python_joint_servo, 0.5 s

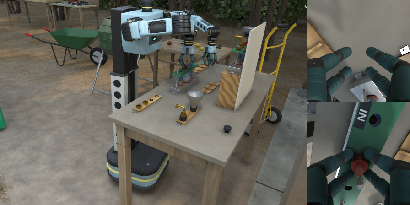R joints 102 2 -103 107 98 -74 92, 305 78 978, 0 0 -100, 98 19 0, 16, tips 19 -16 131, 19 16 131, -19 16 131, -19 -16 131. L joints 92 77 -104 118 -95 79 2, 403 318 939, 0 0 -100, 77 -64 0, 21, tips 18 19 131, 19 -19 131, -19 -19 131, -19 19 131. Torso joints 736. Base. Camera 717 -1401 1481, -35 82 -46, 91 41 3
right.servo_j([1.787, 0.033, -1.798, 1.874, 1.712, -1.297, 1.605])
right.gripper.move(0.016)
right.move_thumb(0.019, -0.016, 0.131)
right.move_index(0.019, 0.016, 0.131)
right.move_middle(-0.019, 0.016, 0.131)
right.move_ring(-0.019, -0.016, 0.131)
left.servo_j([1.603, 1.340, -1.810, 2.066, -1.664, 1.380, 0.035])
left.gripper.move(0.021)
left.move_thumb(0.018, 0.019, 0.131)
left.move_index(0.019, -0.019, 0.131)
left.move_middle(-0.019, -0.019, 0.131)
left.move_ring(-0.019, 0.019, 0.131)
torso.move(0.736)
base.move(0.000, 0.000, 0.000)

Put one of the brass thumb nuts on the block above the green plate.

right.servo_j([1.871, 0.078, -1.710, 1.896, 1.817, -1.368, 1.545])
right.gripper.move(0.022)
right.move_thumb(0.019, -0.019, 0.131)
right.move_index(0.019, 0.019, 0.131)
right.move_middle(-0.019, 0.019, 0.131)
right.move_ring(-0.019, -0.020, 0.131)
left.servo_j([1.595, 1.149, -1.794, 2.038, -1.655, 1.389, 0.280])
left.move_index(0.019, -0.019, 0.132)
left.move_middle(-0.019, -0.019, 0.132)
torso.move(0.734)
